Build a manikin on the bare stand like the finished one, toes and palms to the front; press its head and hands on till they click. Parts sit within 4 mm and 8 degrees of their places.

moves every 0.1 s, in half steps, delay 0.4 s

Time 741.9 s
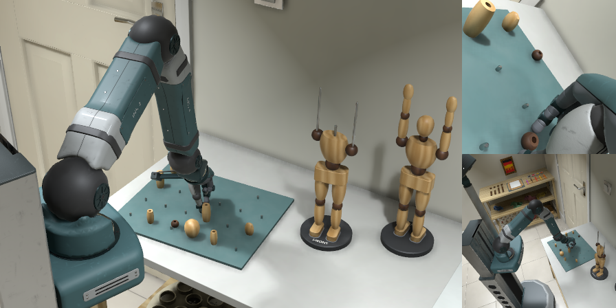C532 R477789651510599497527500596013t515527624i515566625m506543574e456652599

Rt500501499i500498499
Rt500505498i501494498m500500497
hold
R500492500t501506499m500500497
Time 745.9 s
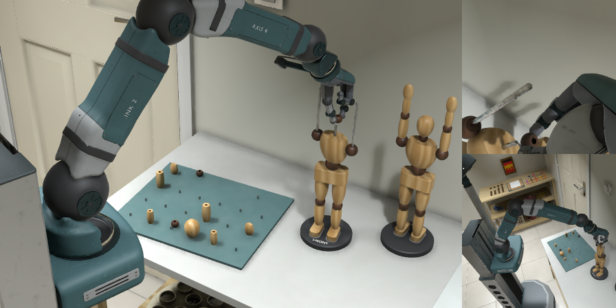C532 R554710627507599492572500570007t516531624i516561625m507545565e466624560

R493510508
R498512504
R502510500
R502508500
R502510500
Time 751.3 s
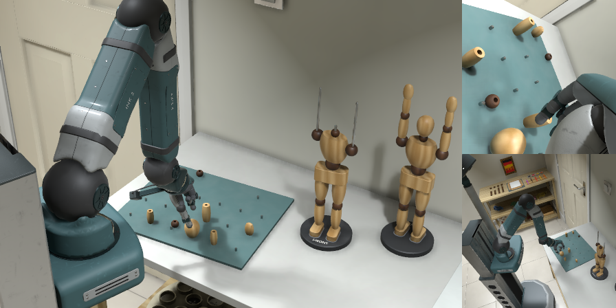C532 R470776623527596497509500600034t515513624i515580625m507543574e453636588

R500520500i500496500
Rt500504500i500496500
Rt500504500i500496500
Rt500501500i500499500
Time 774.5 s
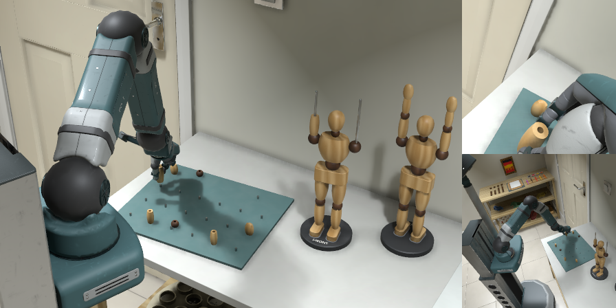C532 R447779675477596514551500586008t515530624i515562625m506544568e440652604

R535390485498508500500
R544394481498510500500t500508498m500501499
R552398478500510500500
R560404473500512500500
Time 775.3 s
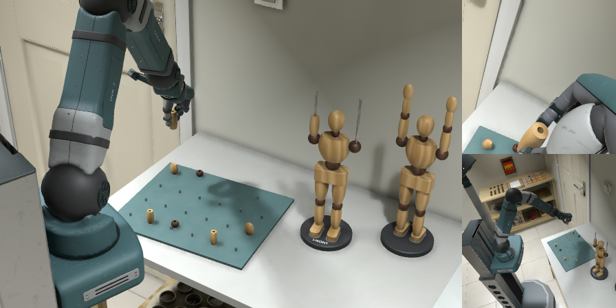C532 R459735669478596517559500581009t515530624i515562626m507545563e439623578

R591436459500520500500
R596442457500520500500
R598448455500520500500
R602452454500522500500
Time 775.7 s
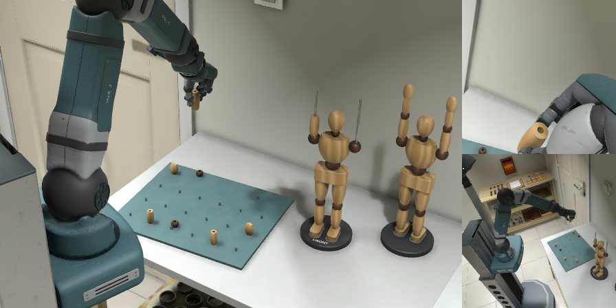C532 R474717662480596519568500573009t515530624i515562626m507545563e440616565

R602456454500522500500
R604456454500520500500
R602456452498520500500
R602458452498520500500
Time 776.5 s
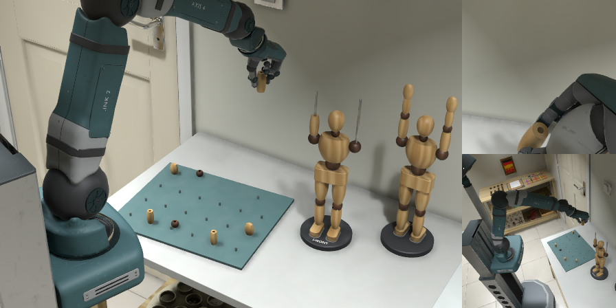C532 R514696645486596524587501549009t515530624i515562626m507545563e444613553

R606468450500520498500
R606478450500518498500
R606486450500518500500
R602498452500516500500
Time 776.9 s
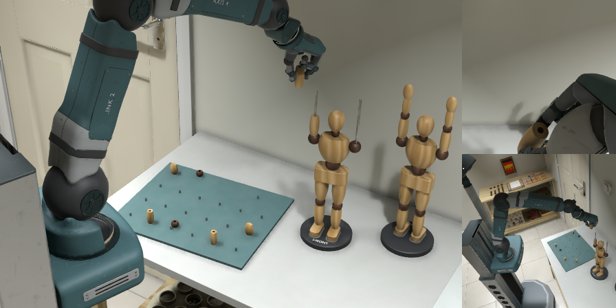C532 R535688635489596525593501536009t515530624i515562626m507545563e450614552

R590508457500514498500
R554514470500508498500
R521516488
R504510496
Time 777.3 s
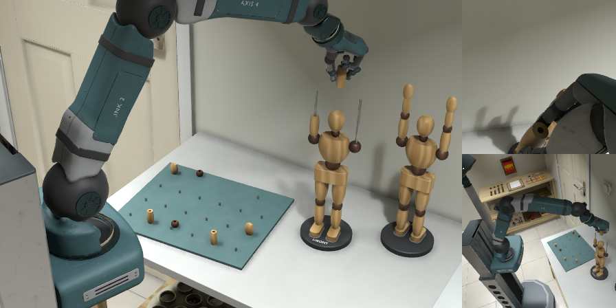C532 R556684626493596527597501523009t515530624i515562626m507545563e459618553

R500504498
Rt502508498
hold
R498500502
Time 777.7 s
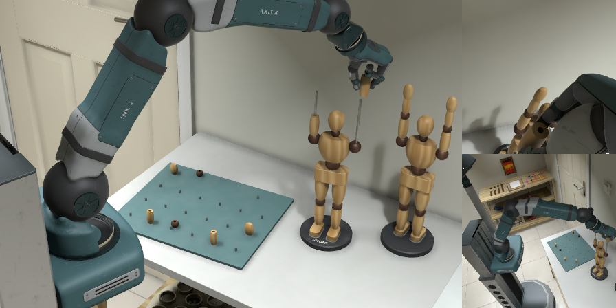C532 R566687621495596527598500518009t515530624i515562626m507545563e466621554

R493504508
R489506511500498500500
R491510509
R498512504
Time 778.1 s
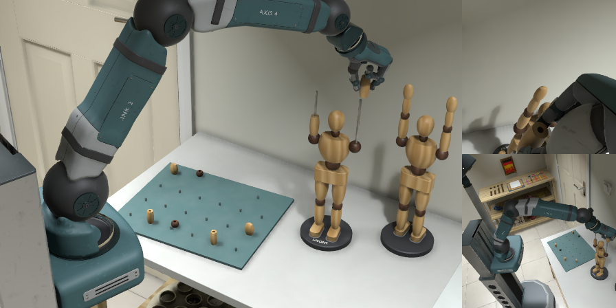C532 R566687621495596527598500518009t516530624i515562626m507545563e466621554

R502512500
R504508500
R502508500
R500510500
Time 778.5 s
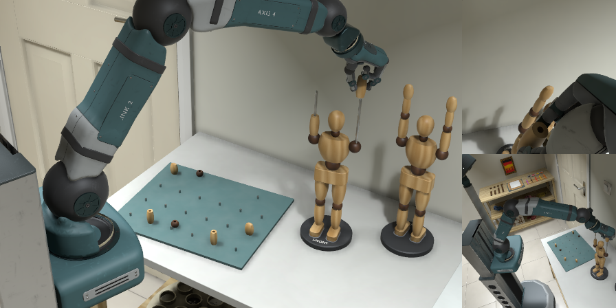C532 R564689622495596527598500520009t516530624i515562626m507545563e465621554

R500508500
hold
R500500500
hold
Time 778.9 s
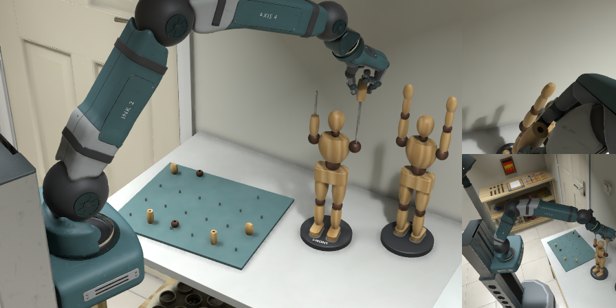C532 R565691622495596527598500519009t516530624i515562626m507545563e466622555

R500504500
R500522500
R498544500
R498564500
R500572500
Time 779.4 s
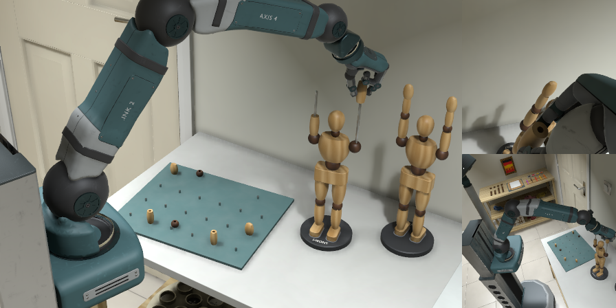C532 R565692622495596527598500519009t516530624i515562626m507545563e466622555

R500578500
R500576498t500508498
R500564498
R500548498
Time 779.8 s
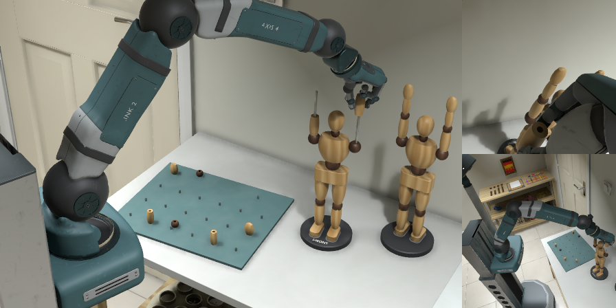C532 R564702622495596527598500519009t516530624i515562626m507545563e468623556

R500524500
hold
R500500500
hold
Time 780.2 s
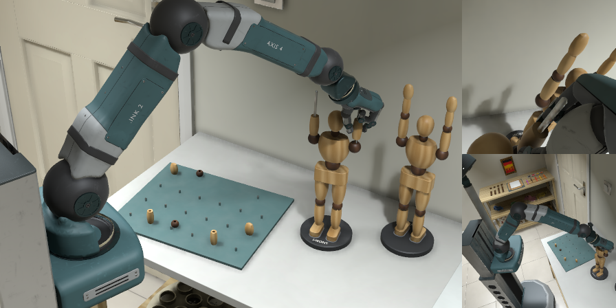C532 R565716622495596527598500519009t516530624i515562626m507545563e472627558

Rt500506499i501494498
R500498500t500502500i500498500
R500490500t500499500i500501500
R498458500t500497500i500503500
R498422502t500495500i500505500
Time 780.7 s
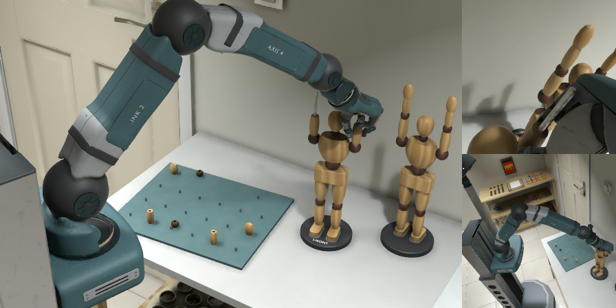C532 R565718622495596527598500519009t515530624i515562626m507545563e473628559

R494396506500498500500t500492500i500509500m500499505
R487388509t500495500i500507500m500499506
R477390516500496500500m500501507
R466398525500492500500m500500506
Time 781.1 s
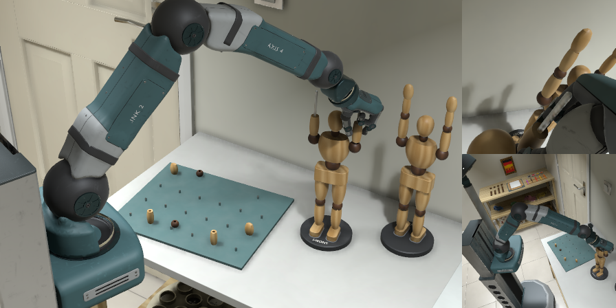C532 R565715622495596527598500519011t515528624i515564626m507545563e472627558

R445424540500488500500i500499500m500500505
R426456554500484500500i500499500m500500502
R413494563500482502500m500500502
R409522567500482502500
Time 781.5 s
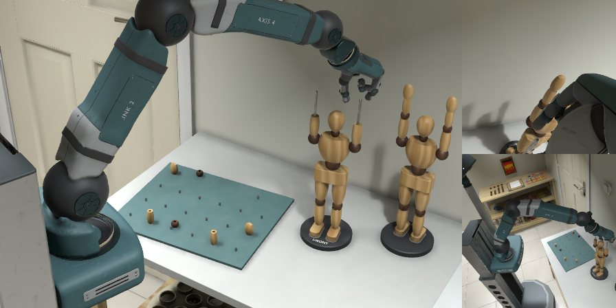C532 R562693624494596527598500521021t515522624i515572626m507544569e465621555

R411538567500482500500
R413544565500480500500
R413548563500480500500
R413552563500482500500
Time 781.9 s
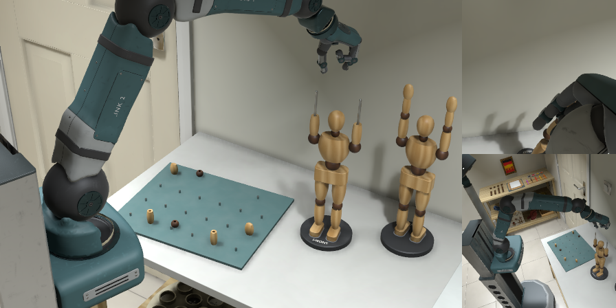C532 R548682634492596526595500531021t515522624i515572626m507544573e457618555

R415554562500482502500
R415556562500482502500
R415556562500482500500
R415556560502482500500
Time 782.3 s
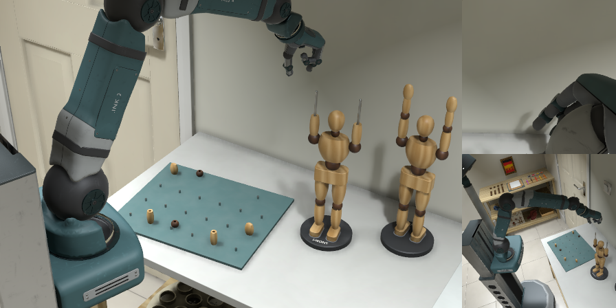C532 R530691647488596524590500544021t515522624i515572626m507544574e453617558

R417560560502482500500
R419564558500482500500
R424570554500484500500
R426574552500484500500
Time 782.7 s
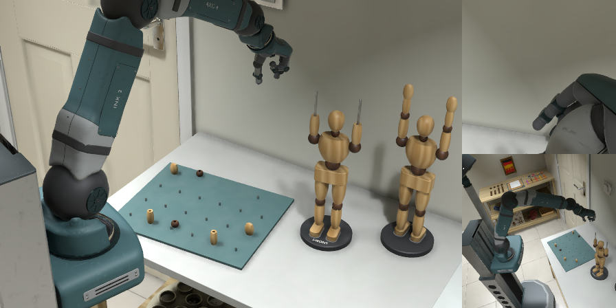C532 R513703659485596522583500555021t515522624i515572626m507544574e451618564

R430580549500486500500
R436586545500488500500
R443592540502488500500
R447596536502490500500
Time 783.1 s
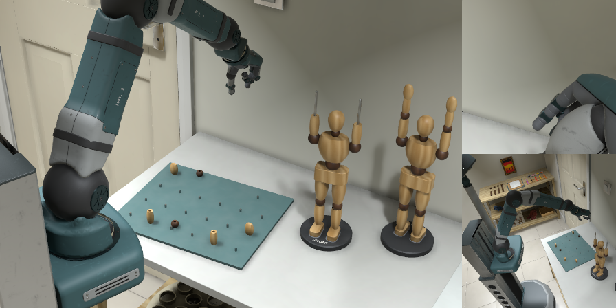C532 R497716671482596520576500565021t515522624i515572626m507544574e449622572

R453600533500492500500
R462604527500492500500
R468608522500494500500
R475610518502496500500
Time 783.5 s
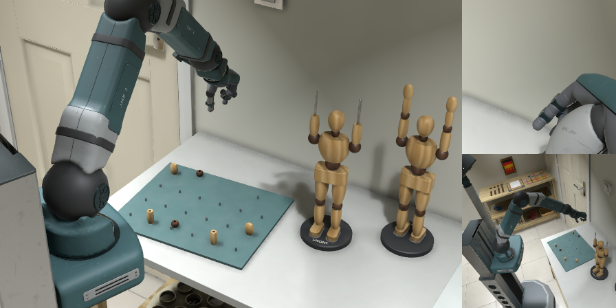C532 R484734680480596518569500573021t515522624i515572626m507544574e449630583

R479612514502496500500
R485612509
R492600503
R496582502
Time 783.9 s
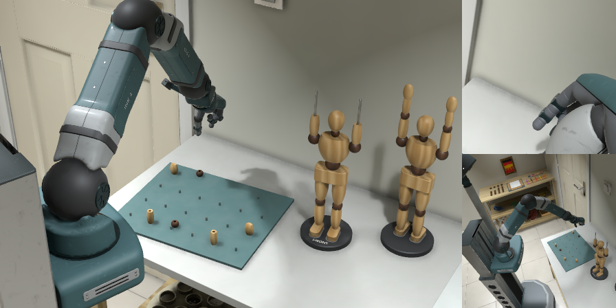C532 R476755686479596517565501576021t515522624i515572626m507544574e450643595

R500546500
R500516500
hold
hold
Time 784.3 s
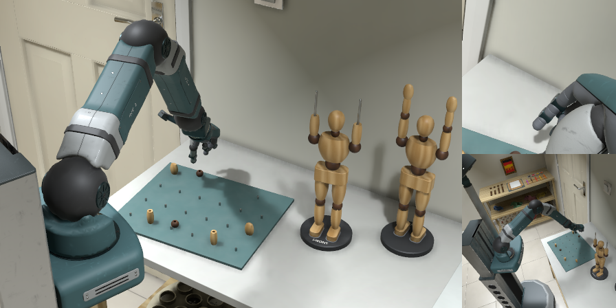C532 R473778688478596517563500578021t515522624i515572626m507544574e451658604

R500510498t500505500i500494500
R500522498
R500526498t500505500i500494500
R500520500t500504500i500494500
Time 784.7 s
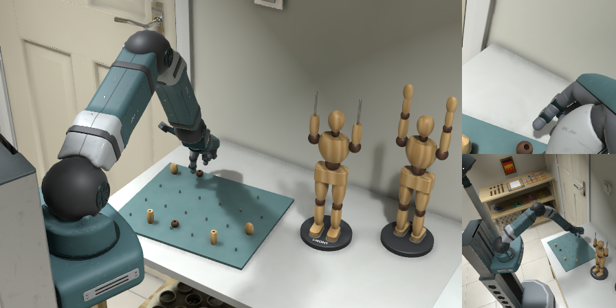C532 R473784689478596517563500578021t515522624i515572626m507544574e452663606

R500510500t500504500i500494500
Rt500504500i501493500
Rt500504500i501493500
Rt500501500i500496499
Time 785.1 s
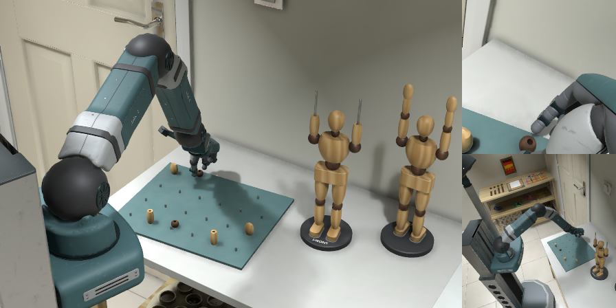C532 R472788688478596517563500578014t515526624i515566626m507544574e452666607

Rt501505498i501493497m500500498
Rt500507498i501493497m500500497
Rt500510498i501492498m500500497
Rm500500497
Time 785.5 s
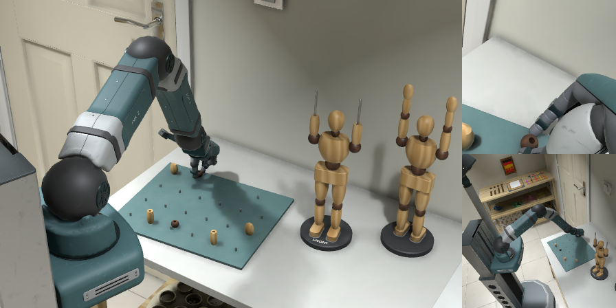C532 R473789688478596517563500578008t515529625i516560627m507544574e452667607

Rt500508498m500500497
R500492500t501508498m500500497
R502480500
R504444498m500500497
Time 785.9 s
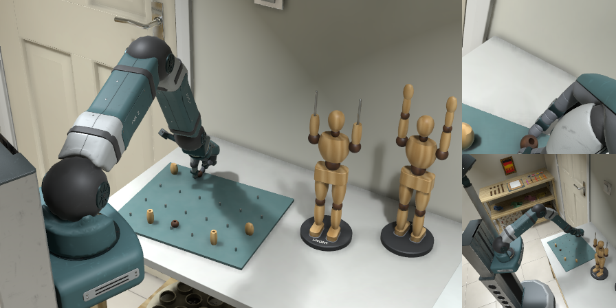C532 R472789688478596517563500578007t515529624i516559626m507544571e452667607

R506408496
R511386491500502500500
R515384485m500500498
R524388480498504500500
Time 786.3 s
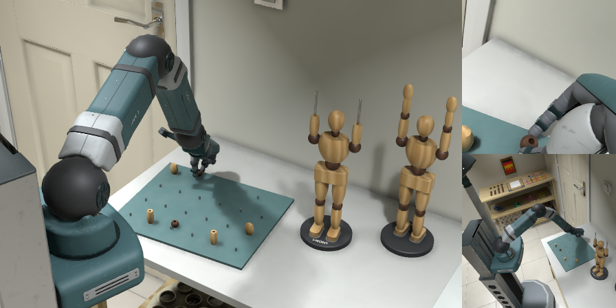C532 R473787688478596517563500578007t515530625i516559626m507544568e452665607

R530390476498506500500
R537394469500508500500
R545398463500510500500
R551406458500512500500
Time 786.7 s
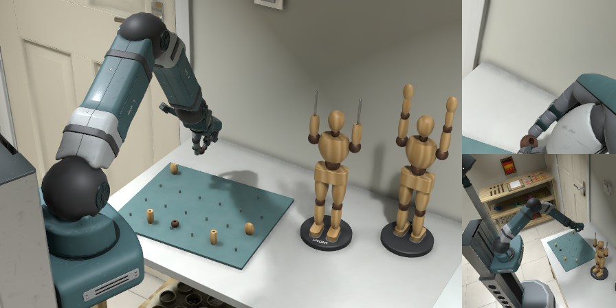C532 R475766687479596518564500577007t515530625i516559626m507544566e451649599

R558412454498512500500
R562418449498514500500
R568420445500516500500
R571428441500518500500
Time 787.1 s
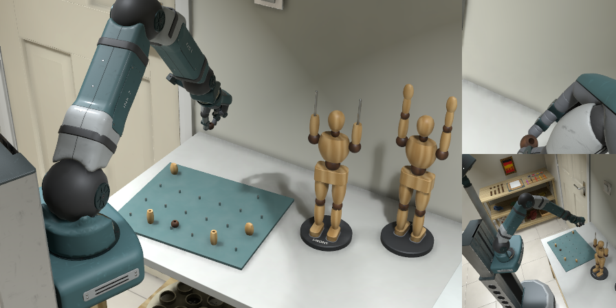C532 R482744680480596519568500573007t515530625i516559626m507544565e450635588

R575434438498518500500
R577438436498518500500
R579438436498518500500
R579438436500518500500
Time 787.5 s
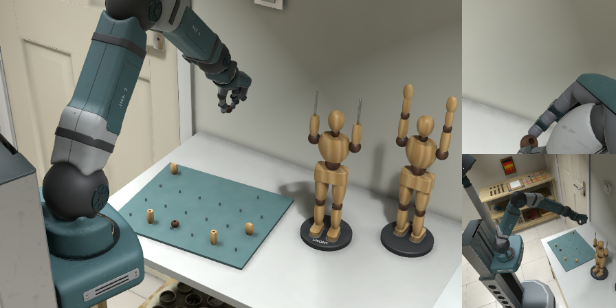C532 R494727670482596521575500566007t515530625i516559626m507544565e450625575

R579440434500518500500
R579440434500518500500
R579440434500518500500
R579440434500518500500
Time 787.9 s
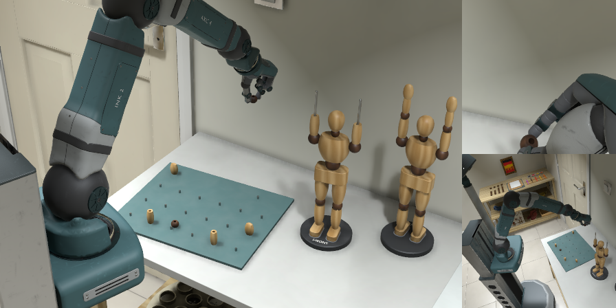C532 R510713658484596523583500556007t515530625i516559626m507544565e451619565

R579442434500518500500
R577446436500518500500
R569456443500516500500
R545480463
